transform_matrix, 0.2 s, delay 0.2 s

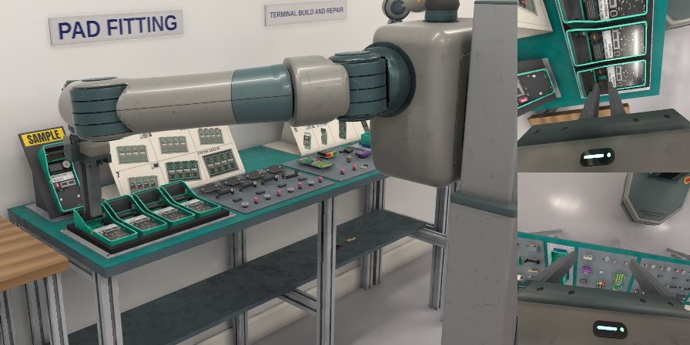R 437 -414 215, 0 0 -100, 0 100 0, 128. L 641 451 62, 0 0 -100, -100 2 0, 19. Base. Camera -617 1140 572, 69 -66 -30, -70 -72 -1
right matrix: -1.000 0.000 -0.002 0.437 0.000 1.000 0.001 -0.414 0.002 0.001 -1.000 0.215; gripper: 0.128
left matrix: -0.023 -1.000 0.001 0.641 -1.000 0.023 -0.004 0.451 0.004 -0.001 -1.000 0.062; gripper: 0.019
base: 0.000 0.000 0.000

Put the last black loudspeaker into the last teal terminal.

right matrix: -1.000 0.000 -0.001 0.437 0.000 1.000 0.001 -0.413 0.001 0.001 -1.000 0.215
left matrix: -0.015 -1.000 0.000 0.643 -1.000 0.015 -0.004 0.450 0.004 0.000 -1.000 0.041; gripper: 0.015
